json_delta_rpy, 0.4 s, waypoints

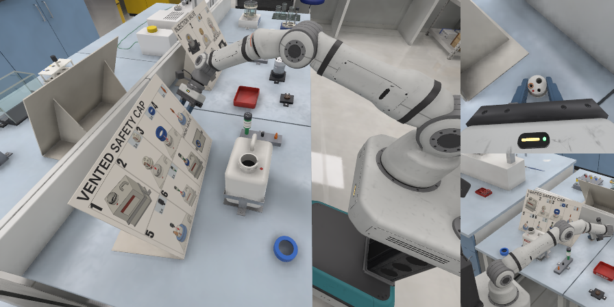R 833 69 31, 21 67 -71, 95 -30 -1, 36. Base. Camera 344 571 582, 30 -58 -76, -89 -46 0

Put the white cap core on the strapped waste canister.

{"arm": {"position": {"x": -10.5, "y": 0.3, "z": 29.9}, "grip": 0.24}, "base": {"forward": 0.2, "left": 0.0, "turn_left": 0.0}}
